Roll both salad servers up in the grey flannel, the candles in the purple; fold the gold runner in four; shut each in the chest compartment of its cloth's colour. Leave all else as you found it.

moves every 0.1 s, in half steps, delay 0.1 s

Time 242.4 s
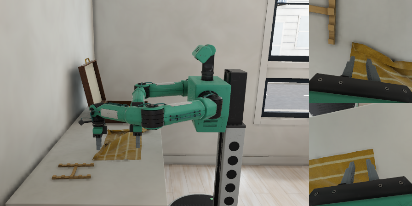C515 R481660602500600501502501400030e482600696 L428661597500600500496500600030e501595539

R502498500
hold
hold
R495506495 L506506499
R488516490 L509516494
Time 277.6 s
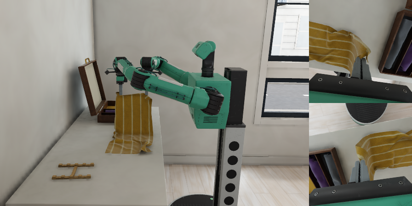C515 R489609703500600500502500400002e510565793 L446609701500600500498500600002e484567617

hold
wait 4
R503498495 L501498496
R503498483 L503500483
R505500467502500500500 L505500467502500500500
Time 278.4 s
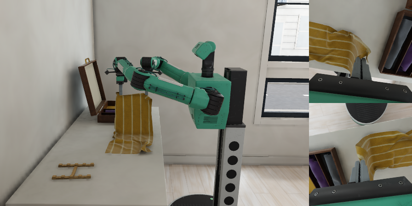C515 R489609703500600500502500400002e509565793 L446609701500600500498500600002e484567617

R506502450504500499500 L504502451506502499500
R507504440504500501500 L507504440506502499500
R506506438504500501500 L506506438506500501500e495508432
R507508442504500501500e466484441 L507508442e500508435
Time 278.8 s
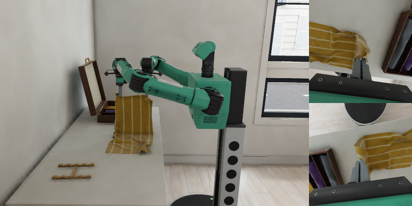C515 R490610693500600502501502400002e503562784 L447610692500600503499497600002e482569605

R507510444506500501500e468484438 L507510444506500499500e498514438
R508514446506500501500e468490436 L506514446508500499500
R506520446508498499500e468496438 L504518447508500499500
R506526448508500499500 L506526448508500501500
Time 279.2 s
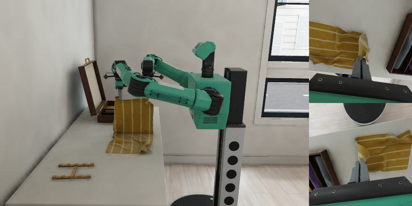C515 R491613681499600507501507400002e496559770 L447613680500600507499493600002e482571590

R506532450508500501500 L506532450508500501500
R505536453508500501500 L505536453508500501500
R505538455508500501500 L505538455508500499500
R505540455508500501500 L505540455508500499500
